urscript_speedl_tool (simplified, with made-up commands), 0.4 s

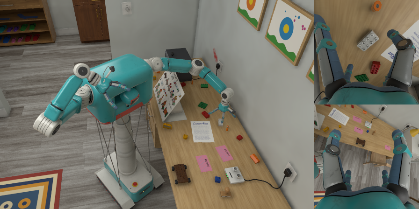R -176 804 964, 75 67 -3, -18 16 -97, 126, tips 0 -73 123, 72 0 123, 0 72 123, -72 0 123. L 495 1340 1378, 0 100 -1, -17 -1 -99, 111, tips 0 62 123, 94 0 110, 0 -62 123, -94 0 110. Base. Camera 1412, 1 67 75, 100 -1 0

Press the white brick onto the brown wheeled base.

right: speedl(in_tool([0.000, 0.000, 0.000, 0.00, 0.00, 0.00]), a=5)
right: rq_move(0)
right: set_thumb([0.000, 0.000, 0.000])
right: set_index([0.000, 0.000, 0.000])
right: set_middle([0.000, 0.000, 0.000])
right: set_ring([0.000, 0.000, 0.000])
left: speedl(in_tool([0.002, 0.009, 0.086, 0.00, 0.00, 0.02]), a=5)
left: rq_move(30)
left: set_thumb([0.000, 0.000, 0.000])
left: set_index([0.000, 0.000, 0.000])
left: set_middle([0.000, 0.000, 0.000])
left: set_ring([0.000, 0.000, 0.000])
set_base([0.000, 0.000, 0.000])
